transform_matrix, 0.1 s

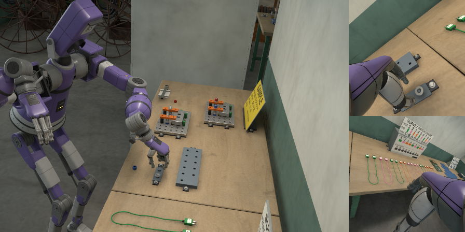R 375 -406 318, 0 0 -100, 92 -38 0, 96, tips 15 -12 123, 21 106 124, 4 106 125, -13 107 122. L 637 -51 55, 0 0 -100, -94 -34 0, 19, tips 15 -23 124, 15 -71 125, 6 -43 74, -10 -40 66. Base. Camera 1193 -1091 954, -38 79 -48, 88 47 7
right matrix: 0.382 0.924 0.002 0.375 0.924 -0.382 0.004 -0.406 0.004 0.000 -1.000 0.318; gripper: 0.096; thumb: 0.015 -0.012 0.123; index: 0.021 0.106 0.124; middle: 0.004 0.106 0.125; ring: -0.013 0.107 0.122
left matrix: 0.340 -0.940 -0.001 0.637 -0.940 -0.340 0.003 -0.051 -0.003 0.000 -1.000 0.055; gripper: 0.019; thumb: 0.015 -0.023 0.124; index: 0.015 -0.071 0.125; middle: 0.006 -0.043 0.074; ring: -0.010 -0.040 0.066
base: 0.000 0.000 0.000

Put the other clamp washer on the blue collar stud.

left matrix: 0.340 -0.940 -0.001 0.638 -0.940 -0.340 0.003 -0.052 -0.003 0.000 -1.000 0.053
